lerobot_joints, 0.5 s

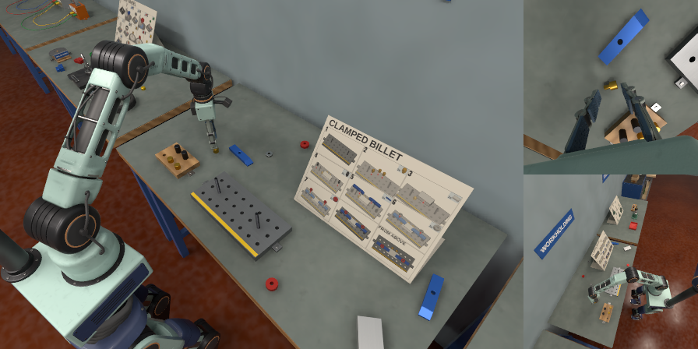R joints -9 50 7 78 -6 52 -115, 612 133 63, 1 1 -100, -75 -66 -1, 48. Torso joints 406. Base. Camera -47 -609 869, 54 43 -73, 56 -82 -7
{"j1.pos": -8.6, "j2.pos": 49.7, "j3.pos": 6.6, "j4.pos": 77.9, "j5.pos": -6.1, "j6.pos": 52.3, "j7.pos": -114.8, "grip.pos": 35, "t1.pos": 406.2, "forward.pos": 0.0, "left.pos": 0.0, "turn_left.pos": 0.0}

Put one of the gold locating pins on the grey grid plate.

{"j1.pos": -4.2, "j2.pos": 47.9, "j3.pos": 5.5, "j4.pos": 82.3, "j5.pos": 5.9, "j6.pos": 50.0, "j7.pos": -96.8, "grip.pos": 26, "t1.pos": 406.2, "forward.pos": 0.0, "left.pos": 0.0, "turn_left.pos": 0.0}
